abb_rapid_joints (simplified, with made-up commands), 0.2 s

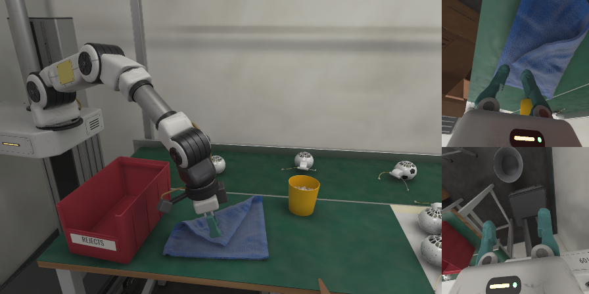R joints -30 24 7 102 -4 54 39, 397 67 181, 0 0 -100, 0 -100 0, 72. L joints 71 64 10 58 -22 51 -123, 267 717 67, -8 21 -97, -93 -36 0, 20. Torso joints 598. Camera 784 863 490, -89 -22 -40, -24 97 0
T_ROB_R: MoveAbsJ [-29.9,24.1,7.2,102.0,-3.6,54.1,38.5], v10, fine, tool0;
T_ROB_R: g_MoveTo 72.0;
T_ROB_L: MoveAbsJ [70.9,63.6,9.6,57.7,-22.4,51.2,-123.2], v10, fine, tool0;
T_ROB_L: g_MoveTo 19.7;
Set_torso [598.3];

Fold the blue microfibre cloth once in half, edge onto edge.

T_ROB_L: MoveAbsJ [72.2,64.8,10.2,56.3,-24.9,50.0,-131.5], v80, fine, tool0;
